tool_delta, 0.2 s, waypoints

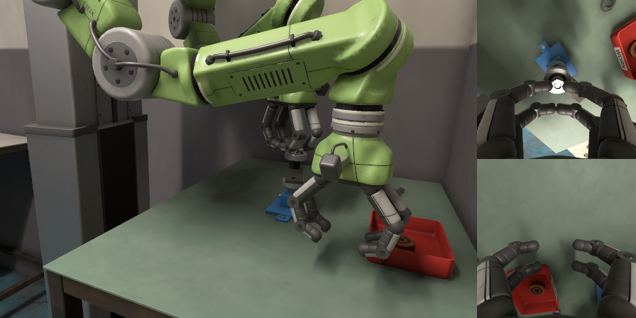R 145 211 393, 0 100 0, -83 0 56, 46, tips 18 -31 130, 18 31 131, -18 31 131, -18 -31 130. L 100 140 617, 0 100 0, 51 0 -86, 13, tips 18 15 131, 18 -13 130, -18 -8 128, -18 7 127. Base. Camera 260, 1 25 97, 100 -3 0

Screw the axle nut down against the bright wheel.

R500500500500500500499t500500500i500501500m500501500r500500500 L502493500500500544487t500496498i500505498m500499501r500500500 B500500500
